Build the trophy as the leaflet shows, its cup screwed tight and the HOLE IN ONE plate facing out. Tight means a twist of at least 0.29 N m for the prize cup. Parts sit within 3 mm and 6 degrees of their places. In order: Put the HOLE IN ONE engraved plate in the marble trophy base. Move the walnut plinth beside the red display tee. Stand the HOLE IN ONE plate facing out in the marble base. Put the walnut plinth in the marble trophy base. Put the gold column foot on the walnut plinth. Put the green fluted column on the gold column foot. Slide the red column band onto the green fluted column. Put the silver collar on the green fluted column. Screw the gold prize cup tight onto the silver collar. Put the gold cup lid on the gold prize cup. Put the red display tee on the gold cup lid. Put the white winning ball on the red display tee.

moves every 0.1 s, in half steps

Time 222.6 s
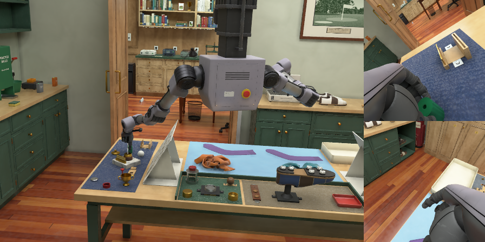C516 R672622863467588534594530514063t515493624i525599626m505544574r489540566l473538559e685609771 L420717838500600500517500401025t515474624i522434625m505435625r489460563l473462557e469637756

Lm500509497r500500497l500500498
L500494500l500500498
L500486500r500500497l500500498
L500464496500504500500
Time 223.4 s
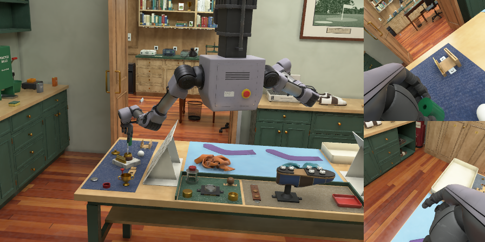C516 R672622863467588534594530514063t515493624i525599626m505544574r489540566l473538559e685609771 L420698830499600500492500400024t515475624i522435625m505436625r488459557l473461553e463643741

L506418409499572498500
L506426400498578496500
L505432394498576496500t501483496r500499499l500499499
L506440391498570496500
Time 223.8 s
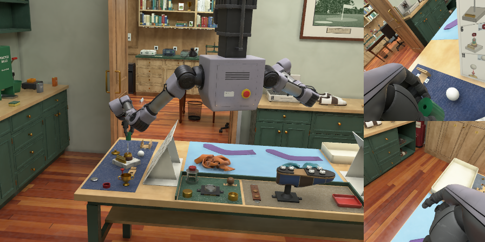C516 R672622863467588534594530514063t515493624i525599626m505544574r489540566l473538559e685609771 L422683809498600500442499418024t515475624i522435625m505436625r488458556l472460551e448638723

L506452391498562496500
L504480414500542496500
L502504439500524496500
L503510470
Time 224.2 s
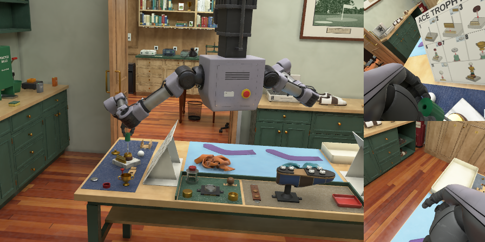C516 R672622863467588534594530514063t515493624i525599626m505544574r489540566l473538559e685609771 L423680792500600500423500436024t515475624i522435625m505436625r488457556l472460551e438629708

L500504491499502498500
hold
hold
hold
L501506497497500499500
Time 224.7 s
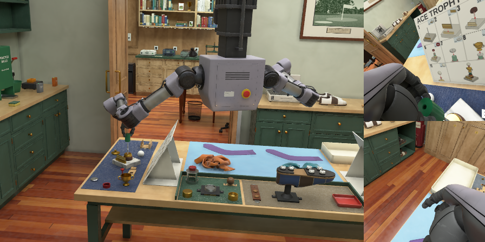C516 R672622863467588534594530514063t515493624i525599626m505544574r489540566l473538559e685609771 L423680792500600500423500436024t515475624i522435625m505436625r488457556l472460551e438629707

L501514497496500497500
L500520500
L498524501
L500540500
